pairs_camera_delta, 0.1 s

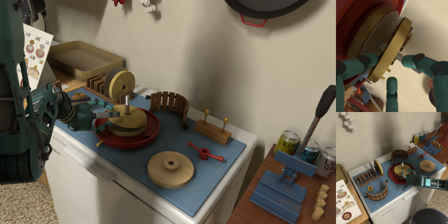R -199 9 884, 69 -5 72, 30 -89 -35, 40, tips 0 -33 152, 22 13 152, -23 13 152. Base. Camera 611, 8 -84 -54

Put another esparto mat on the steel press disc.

position x=-14 y=+13 z=-6 rotation rx=-4.7 ry=-3.1 rz=+4.1 grip=-1 thumb thumb_x=+0 thumb_y=+1 thumb_z=+0 index index_x=+0 index_y=+0 index_z=+0 middle middle_x=+0 middle_y=+0 middle_z=+0 | base forward=+0 left=+0 turn_left=+0.0
